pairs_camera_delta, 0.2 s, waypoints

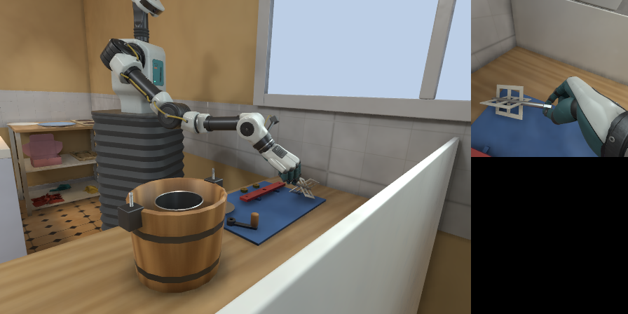R 181 78 839, 25 82 51, 74 18 -65, 0, tips 15 38 124, 16 56 125, 7 45 63, -11 43 56, -22 42 51. Base. Camera 366, 4 -97 -23

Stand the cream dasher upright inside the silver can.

position x=+22 y=-39 z=+16 rotation rx=+0.1 ry=-0.1 rz=+0.0 thumb thumb_x=+2 thumb_y=+14 thumb_z=-5 index index_x=+2 index_y=-14 index_z=-5 middle middle_x=+0 middle_y=+0 middle_z=+0 ring ring_x=+0 ring_y=+0 ring_z=+0 little little_x=+0 little_y=+0 little_z=+0 | base forward=+0 left=+0 turn_left=+0.0
